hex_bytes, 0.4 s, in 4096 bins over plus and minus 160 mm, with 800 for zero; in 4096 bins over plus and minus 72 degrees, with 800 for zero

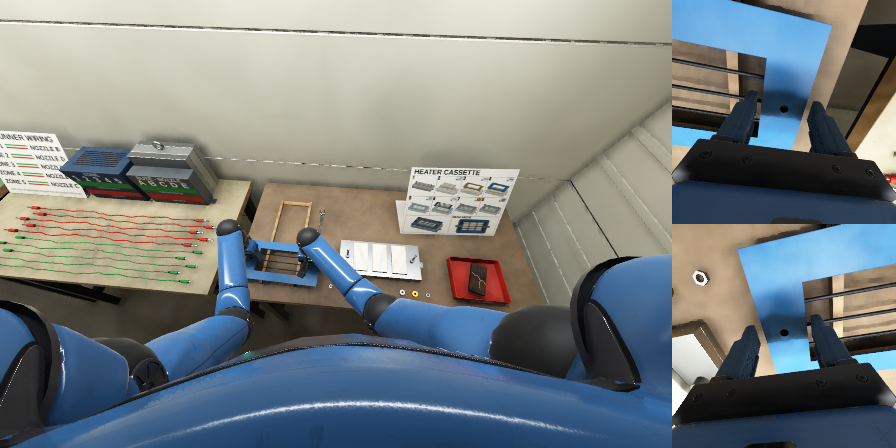R -89 859 342, 0 100 0, -99 0 12, 63. L -351 860 375, 0 100 0, -99 0 12, 62. Base. Camera 893, 0 85 53, 100 0 0

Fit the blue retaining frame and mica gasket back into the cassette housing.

7FB80381180080080099C8037FF80980180280E992800800800
